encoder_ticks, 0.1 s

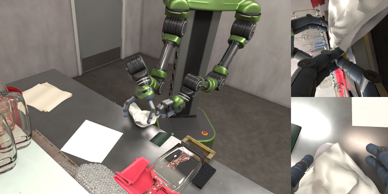R joints 34 30 108 44 -109 93, 610 -478 805, 45 -25 -85, -39 -92 7, 90, tips 0 -54 146, 12 53 147, -12 53 147. L joints -47 36 79 3 -76 -26, 579 -380 797, 41 -89 -21, 13 29 -95, 0, tips 0 1 145, 12 -4 147, -12 -6 148. Torso joints 335. Camera 1350 -570 1403, -83 13 -55, 11 99 7
2429,2393,3277,2553,804,3112,90,0,-54,146,12,53,147,-12,53,147,1516,2462,2952,2080,1182,1756,0,0,1,145,12,-4,147,-12,-6,148,335

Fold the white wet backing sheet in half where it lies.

2417,2418,3244,2516,822,3168,91,0,-54,146,12,53,147,-12,53,147,1515,2462,2952,2080,1182,1757,0,0,-14,136,12,11,139,-12,11,140,335
